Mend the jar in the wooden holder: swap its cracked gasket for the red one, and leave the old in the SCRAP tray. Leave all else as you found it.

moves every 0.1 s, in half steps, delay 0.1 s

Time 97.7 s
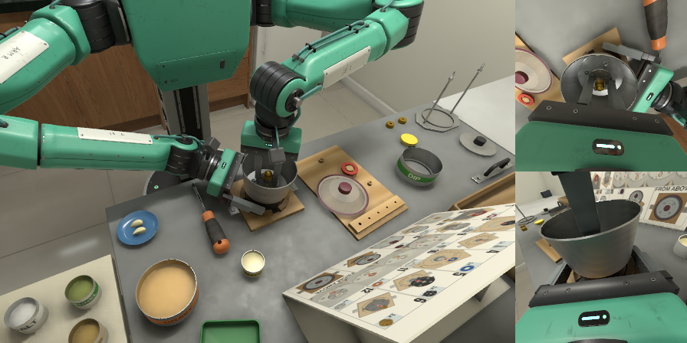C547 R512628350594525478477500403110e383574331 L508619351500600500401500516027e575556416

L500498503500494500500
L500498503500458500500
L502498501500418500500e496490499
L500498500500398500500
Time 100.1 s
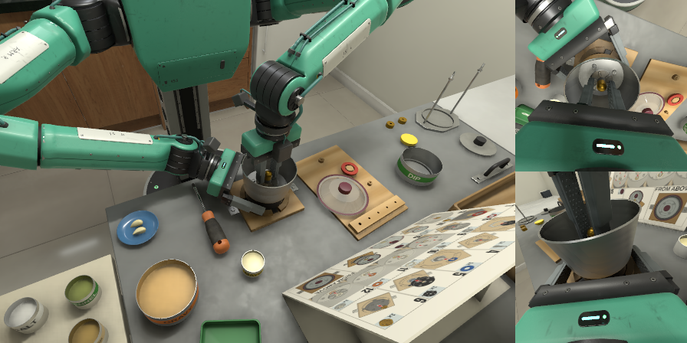C547 R512628350594525478477500403110e383574331 L509619351500600500583500556026e568535418

L502498501500394500500e480472499
L500498503500394500500
L499496502500400500500
L500498503500438500500e486486498
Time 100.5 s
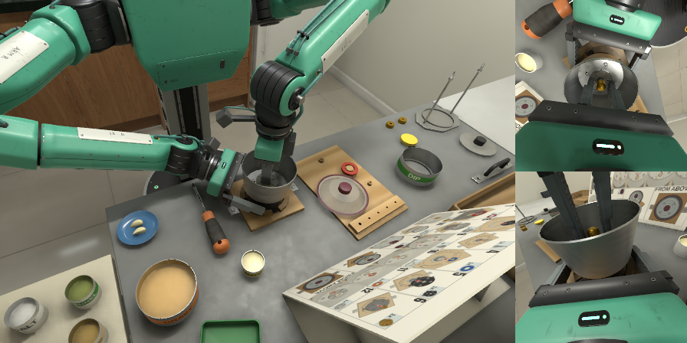C547 R512628350594525478477500403110e383574331 L509619351500600500519500598026e564528418

L500498503499476502500
hold
hold
hold
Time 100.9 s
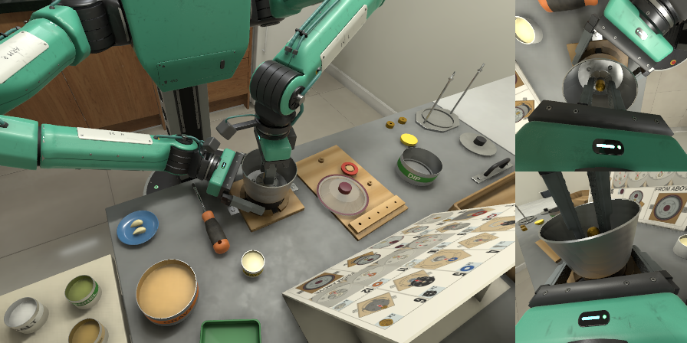C547 R512628350594525478477500403110e383574331 L509618352500600500481500598026e563526419

L500498503500500500495
hold
L500498503500500500495
hold
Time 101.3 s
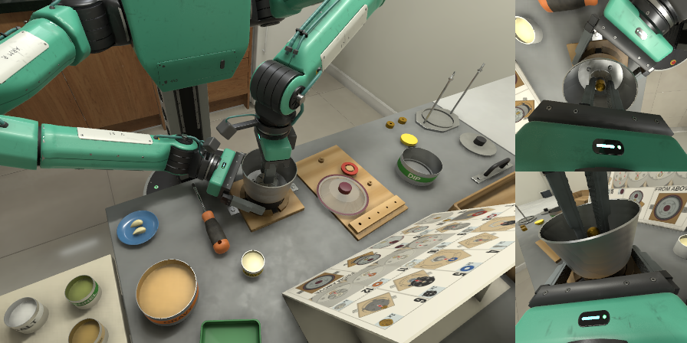C547 R512628350594525478477500403110e383574331 L509618352500600500481500598021e563526419

L500498503500502500495
hold
L499500502
L499504502
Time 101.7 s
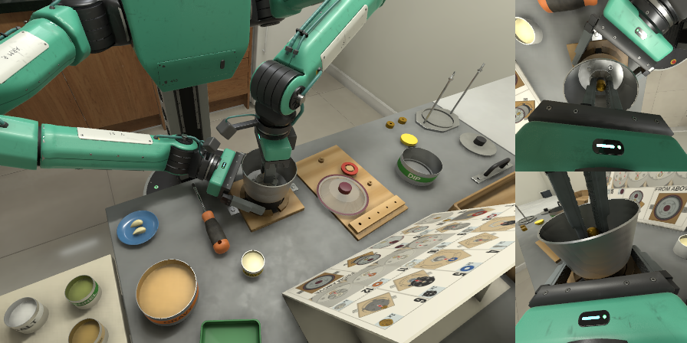C547 R512628350594525478477500403110e383574331 L509618352500600500482500598018e563526419

L499506502500524500500
L497506503500568500500e514528493
L499506504500602500500
L500506503500614500500e521538494
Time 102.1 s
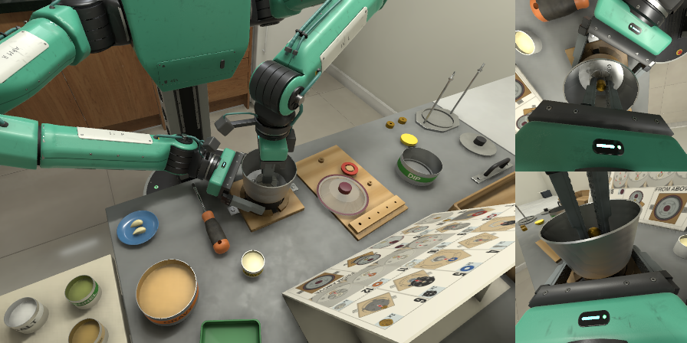C547 R512628350594525478477500403110e383574331 L508618351500600500503500600018e564528418

L500506503500616500500
L500506503500616500500e516538493
L500506503500616500500
L500506503500618500500e512534495
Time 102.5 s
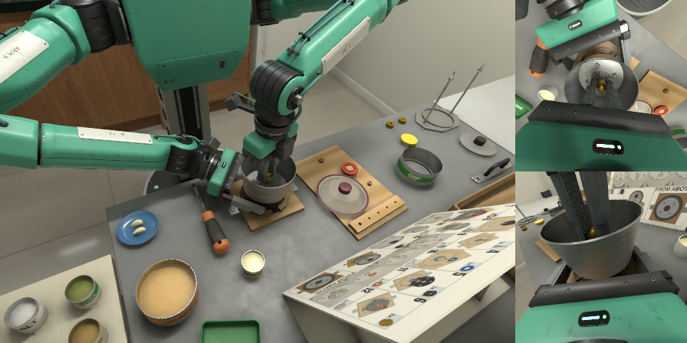C547 R512628350594525478477500403110e383574331 L508618352500600499576500565018e568535418

L502506501500616500500
L500506503501616498500
L499506502500616500500e508530494
L499506502500616500500
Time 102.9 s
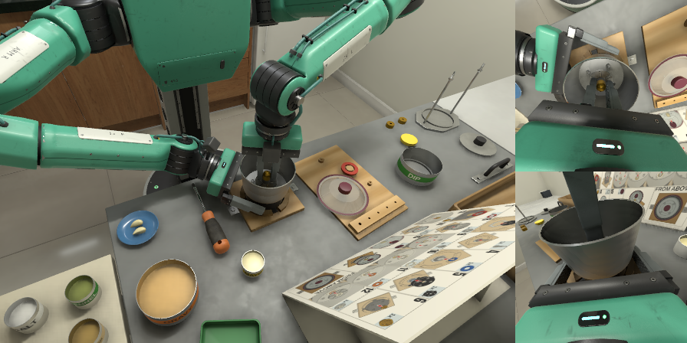C547 R512628350594525478477500403110e383574331 L508618352499600500600501497018e571541418

L500506503500616500500
L500504503500616500500e507528495
L500504503500616500500
L499504504500616500500e504524495
